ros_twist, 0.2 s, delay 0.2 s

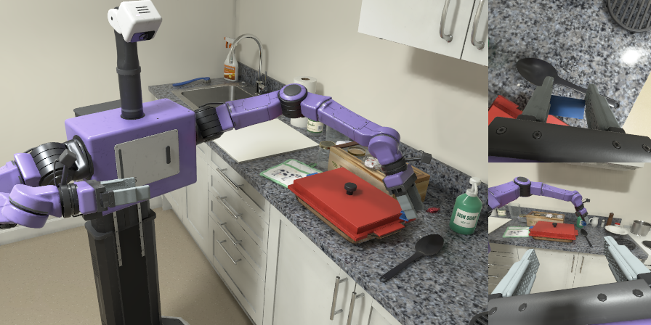R 397 -174 342, 18 98 -7, 95 -15 29, 94. L 676 525 156, 56 12 -82, 21 -98 0, 47. Base. Camera 1169 -542 823, -68 59 -45, 64 76 3

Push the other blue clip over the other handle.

right_twist: {linear: {x: 0.000, y: 0.000, z: 0.000}, angular: {x: 0.00, y: 0.00, z: 0.00}}
right_gripper: {position: 0.094}
left_twist: {linear: {x: -0.003, y: -0.010, z: -0.123}, angular: {x: 0.00, y: 0.01, z: -0.65}}
left_gripper: {position: 0.037}
cmd_vel: {linear: {x: 0.000, y: 0.000}, angular: {z: 0.00}}
